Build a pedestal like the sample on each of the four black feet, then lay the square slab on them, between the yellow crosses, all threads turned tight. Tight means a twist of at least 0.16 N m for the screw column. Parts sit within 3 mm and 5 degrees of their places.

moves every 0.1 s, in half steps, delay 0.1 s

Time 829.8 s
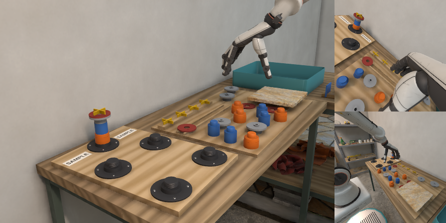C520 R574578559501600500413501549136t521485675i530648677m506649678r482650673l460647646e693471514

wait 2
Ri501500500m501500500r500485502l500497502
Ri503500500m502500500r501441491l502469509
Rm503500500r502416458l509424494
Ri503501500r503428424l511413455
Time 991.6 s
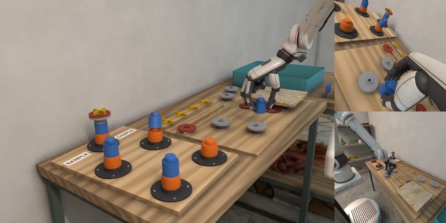C520 R584609555500600500403500522038t521535677i534594678m509596677r485560579l469559572e643472483

R422478441498530501500
R422482438498528501500
R425484439501526502500
R443488452501520502500
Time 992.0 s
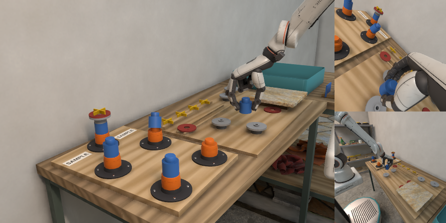C520 R567605542501600500410501543038t521535677i534594678m509596678r485560579l469559572e645471472

R465492466499514503500
R477494476499510503500
R480494478499508503500
R479494479501508502500
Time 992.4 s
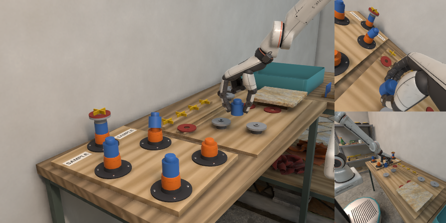C520 R560604536500600499414500551038t521535677i534594678m509596678r485560579l469559572e646471470

R479494479500508500500
R480492478498508501500
R483492479498508501500
R484494481500506500500
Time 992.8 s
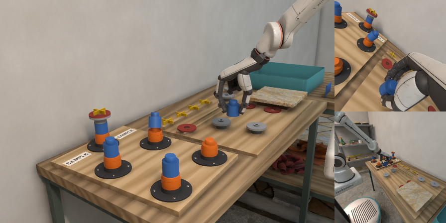C520 R556603531500600499417501556038t521535677i534594678m509596678r485560579l469559572e647471469

R485496483500506500500
R487496482498506501500
R486496480498506501500
R486496480500506500500
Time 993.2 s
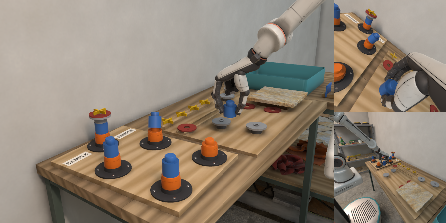C520 R553603527500600499420501560038t521535677i534594678m509596678r485560579l469559572e647471468

R486496480500506500500
R487496482500506500500
R488498484500508500500
R482496473498510501500
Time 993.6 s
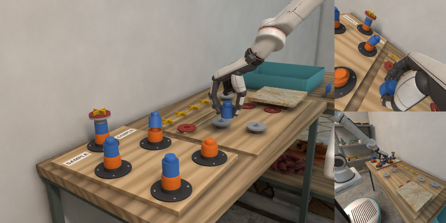C520 R550602524500600500423500564038t521535677i534594678m509596678r485560579l469559572e647471468

R475494459498514501500
R469492451500516500500
R464492444500518500500
R459494431500524500500
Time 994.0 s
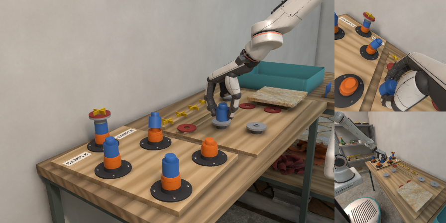C520 R543600514500600500431500573038t521535677i534594678m509596678r485560579l469559572e645471468

R455498417499528498500
R451506415497526499500i498492498
R460518428497522499500
R474530452498512501500
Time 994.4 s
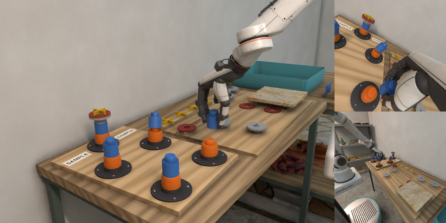C520 R533602497500600500447500585038t521535677i534594678m509596678r485560579l469559572e635472467

R488534475498504501500
R498520492
R500504500
hold
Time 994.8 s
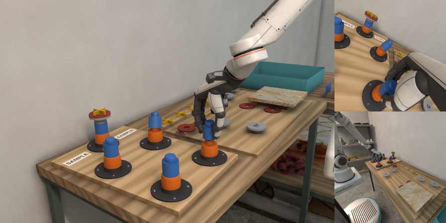C520 R531606493500600500449500586038t521535677i534594678m509596678r485560579l469559572e629473467

hold
hold
hold
R504498503
hold
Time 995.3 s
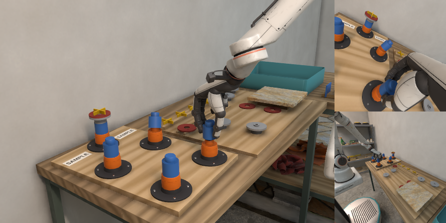C520 R531606493500600499449500586038t521535677i534594678m509596678r485560579l469559572e629473467

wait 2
R501500502
R499504503
R497508504
R499508503
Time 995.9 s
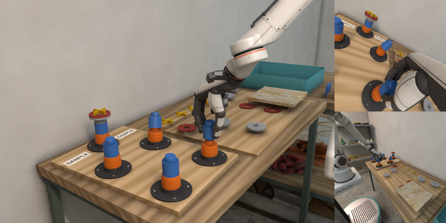C520 R531607494500600499449500586038t521535677i534594678m509596678r485560579l469559572e628473467

R502506499
R502508499
R503508501
R503508501
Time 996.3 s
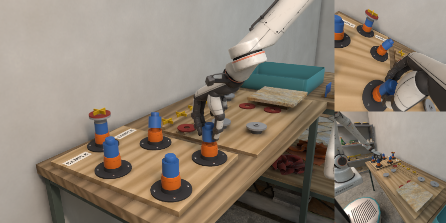C520 R530609494500600499449500586038t521535677i534594678m509596678r485560579l469559572e627473467

R503508501
R503508501
R501506502
R501506502
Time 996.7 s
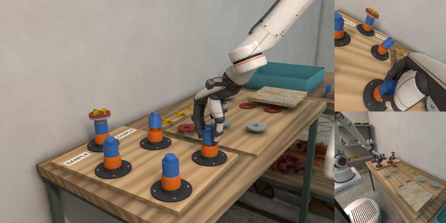C520 R531611494500600499449500586038t521535677i534594678m509596678r485560579l469559572e625474467

R503504501
hold
hold
hold
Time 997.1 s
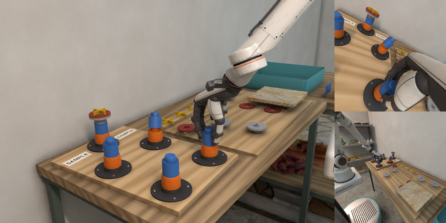C520 R531612494500600499449500586038t521535677i534594678m509596678r485560579l469559572e625474467

R500500500500502500500t501507499i499495499m500497499
Rt500502500i500499500m500499500
R503498501t500499500i500501500m500501500
R503492501500498500500t500499500i500502500m500502500
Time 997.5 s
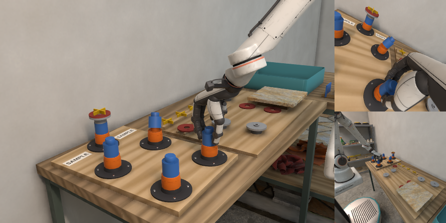C520 R531612494500600500449500586040t521534677i534594678m509596678r485560579l469559572e625474467

R503460501t500498500i500502500m500502500
R503430505502500499500t500498500i500503500m500503500
R511430530502504499500t500494500i500509500m500506500r500499502l500499502
R519454562500510500500t500490500i500513500m500512500r501496505l501497507
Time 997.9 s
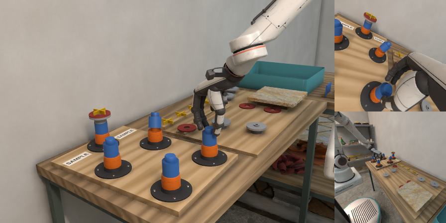C520 R531601496500600501450499586047t521531677i534599678m509600678r486560580l469559572e633472467

R526482590497518499500t501486500i500516500m500516500r500498509l501498505
R531500603499524498500t501484499i500517499m500518500r500499505l502497505
R533512607502524499500t500485499i500516499m500515500r500500503l501499506
R534516606503526501500t500490500i500510500r500500503
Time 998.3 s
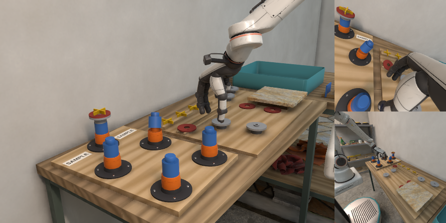C520 R538600517501600499463501593085t521513676i534620678m509620678r486558587l470555580e634472470

R534518606503528501500l500501504
R533520604503526501500r500500503l500500502
R532522605504526498500r500500503
R533526604504526498500r500500503l501500501
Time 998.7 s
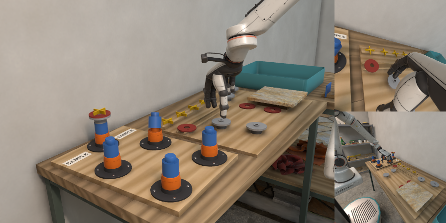C520 R545604540500600498483502598095t521508677i534624678m509624678r486557591l469555584e628474476

R530532597504526500500r500500503
R527538587504524500500
R520542559504514500500
R512540534503506501500
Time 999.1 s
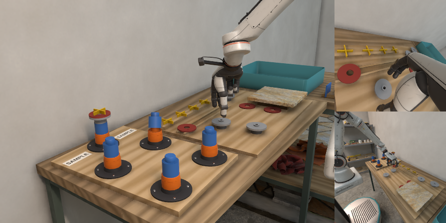C520 R550613558500600499498501600095t521508677i534624678m509624678r486557594l470556584e620477485

R507526514
hold
hold
hold
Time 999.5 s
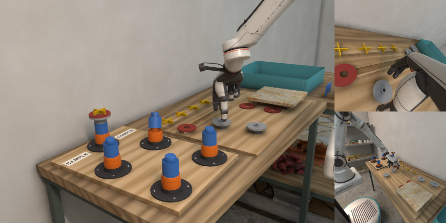C520 R551616560500600499499501600095t521508677i534624678m509624678r486557594l470556584e618479487

R503526501502500499500t500502500i500498500m500497500
R504550504t500504500i500496500m500495500
R504550503m500495500
R503528501t500504500i500496500m500495500
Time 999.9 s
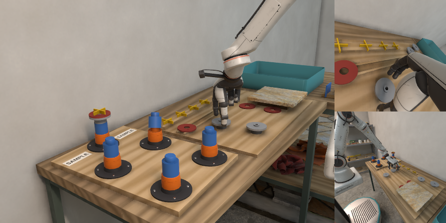C520 R551624560501600500499500600088t521511677i534621678m509620678r486557594l470556584e613481490

R502512499t500503500i500496500m500495500
Rt500503500i500496500m500495500
Rt500503500i500496500m500495500
Rt500504500i500495500m500495500
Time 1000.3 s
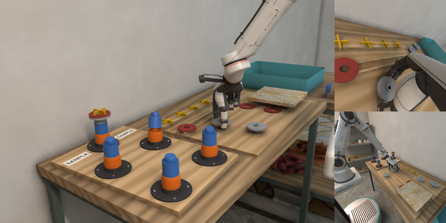C520 R551626560500600500499500600079t522515677i534617678m509614678r486557594l470556584e612482491

Rt500504500i500495500m500495500
Rt500504500i500495500m500495500
Rt500504500i500495500m500495500
Rt500504500i500495500m500495500
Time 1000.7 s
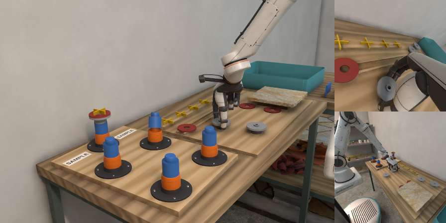C520 R551626560500600500499500600069t522519677i534610678m509609678r486557594l470556584e612482491

Rt499500500i500494500m500500499
Rt500502500i500499500m500499500
Rt500507499i500498499m500498499r500500498l500500498
Rt501510499i499498499m500496499r500500496l501500496
Rt501509499r500500496
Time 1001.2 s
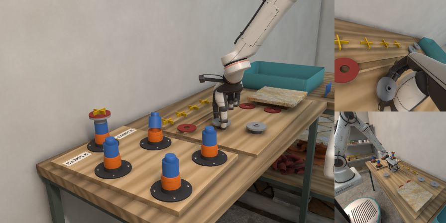C520 R551626560500600500499500600067t521519677i534609678m509608678r486557593l470556583e612482491

Ri499495499m500495499r500500496l501501496
R502494499i500495500r500500496l501501496
R502474499r500500496
R501450497r500501496l500501497
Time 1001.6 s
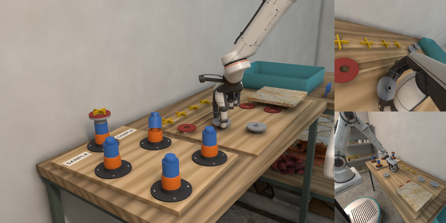C520 R551625560501600500499500600066t522520677i534608678m509607678r486557587l470557578e613481490

R494430492500498500500r499501496l500501497
R483422484500494500500
R464424469500488500500r499501496l500501497
R446432453500484500500
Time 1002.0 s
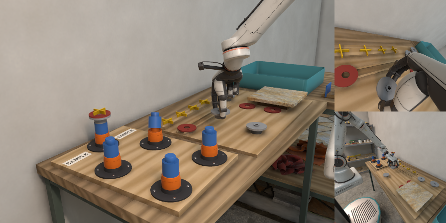C520 R548610558500600501496499600066t522520677i534608678m509607678r486558583l470558575e621477483

R432448444500484500500
R427464438499482498500r500502498l500501499
R423476435497482499500
R421480434498482501500
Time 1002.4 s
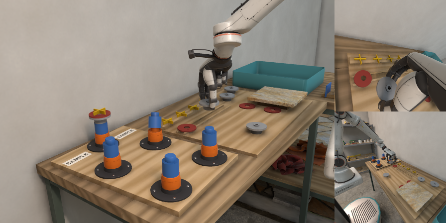C520 R533600545501600501483499599066t522520677i534608678m509607678r486559580l469559573e620476479

R423484433498482501500
R423484433498482501500
R423486433498484501500
R421484434499482503500
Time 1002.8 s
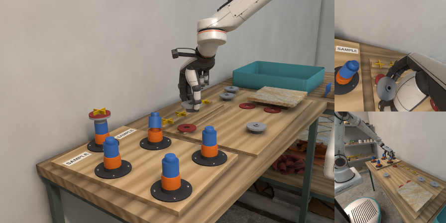C520 R516596531501600501470499595066t522520677i534608678m509607678r486560580l469560572e614478476

R421484434499482503500
R423484433498482501500
R423484435498482501500
R424482437499484503500
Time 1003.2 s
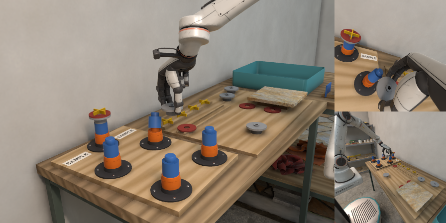C520 R498593516502600501458499591066t522520677i534608678m509607678r486560580l469560572e605482473

R424482437497484504500
R423484435497482504500
R423484433499482503500
R423484435499484503500
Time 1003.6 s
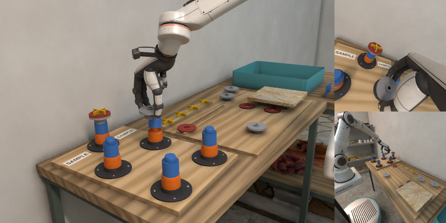C520 R480590502501600501447500585066t522520677i534608678m509607678r486560580l469560572e596488469

R422486436499482503500
R425494439498482501500
R431506441499484503500
R439520448499486503500
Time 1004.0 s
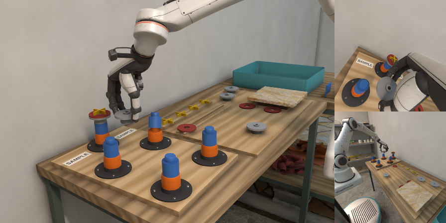C520 R463589488502600501436500577066t522520677i534608678m509607678r486560580l469560572e585497465

R458532465499492503500
R479534484
R494522496
hold
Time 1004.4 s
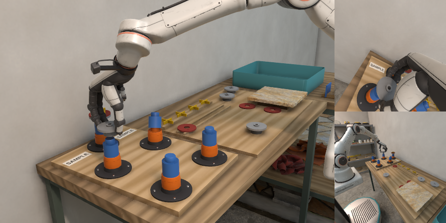C520 R454596481501600501432500574066t522520677i534608678m509607678r486560580l469560572e580504463

hold
hold
hold
hold
hold
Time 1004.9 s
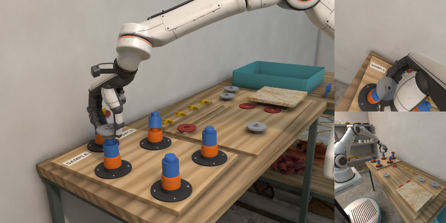C520 R454596481500600501433500574066t522520677i534608678m509607678r486560580l469560572e580504464

R501498502
R501502502
R503506501500498500500
R503506501
R504506503
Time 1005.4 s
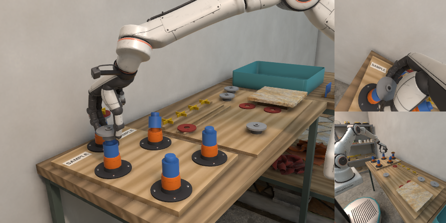C520 R454598481501600501432500573066t522520677i534608678m509607678r486560580l469560572e579504464

R503506501
R503506501
R503506501
R504508500
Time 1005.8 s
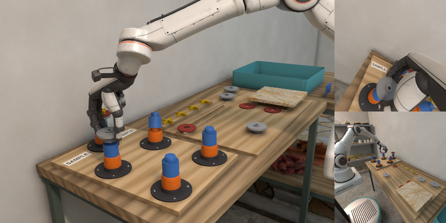C520 R454600481501600501432500573066t522520677i534608678m509607678r486560580l469560572e579505464

R504508500
R503506501
R503504501
hold
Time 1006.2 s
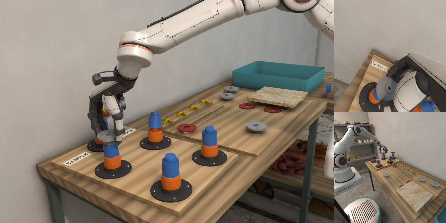C520 R454601481500600501432500573066t522520677i534608678m509607678r486560580l469560572e579505464

hold
R503500501500502500500t501504500i499498500m500498500
R503498501t500501500i500499500m500499500
Rt500499500i500501500m500501500
R503494501t500498500i500502500m500502500
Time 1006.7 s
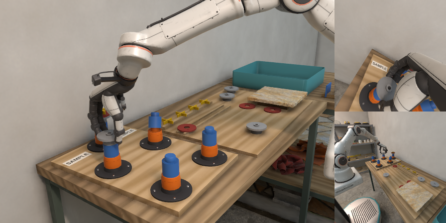C520 R454601481501600501433500574068t522518677i534608678m509607678r486560580l469560572e579505464

R503474501498498501500t500498500i500503500m500503500
R505452506t500497500i500503500m500503500
R521442525498502501500t500493500i500510500m500510500r500500504l501497503
R537450548498506501500t500489500i500514500m500514500r500498505l500498504
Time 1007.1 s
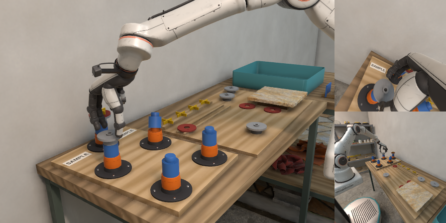C520 R455594483500600500432500574077t522515677i534613678m509612678r486560580l469559573e582501465

R551464571500512500500t500492500m500512500r500496507l501497508
R560480584500514500500t500497500r500498508
R564494589500516500500l501500505
R567500590499516498500r500501505l500500502
